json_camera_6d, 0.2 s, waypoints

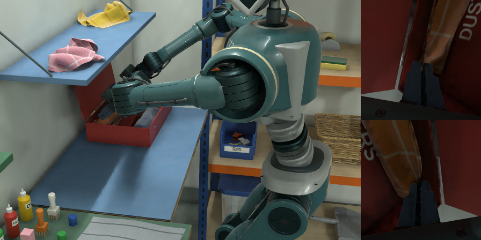R -225 -104 1927, -61 50 62, -72 -67 -17, 3. L -268 -17 1734, -65 50 57, 70 69 18, 3. Base. Camera 799, 0 -91 -42
{"right": {"position": [-0.225, -0.104, 1.927], "rotation": [-0.331, 0.548, -0.768, -0.719, -0.674, -0.172], "gripper": 0.003}, "left": {"position": [-0.268, -0.017, 1.734], "rotation": [0.304, -0.515, 0.802, 0.698, 0.693, 0.181], "gripper": 0.003}, "base": [0.000, 0.000, 0.000]}

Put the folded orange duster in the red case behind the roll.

{"right": {"position": [-0.212, -0.100, 1.924], "rotation": [-0.312, 0.542, -0.780, -0.733, -0.660, -0.166], "gripper": 0.005}, "left": {"position": [-0.255, -0.012, 1.731], "rotation": [0.293, -0.509, 0.810, 0.717, 0.677, 0.166], "gripper": 0.005}, "base": [0.000, 0.000, 0.000]}
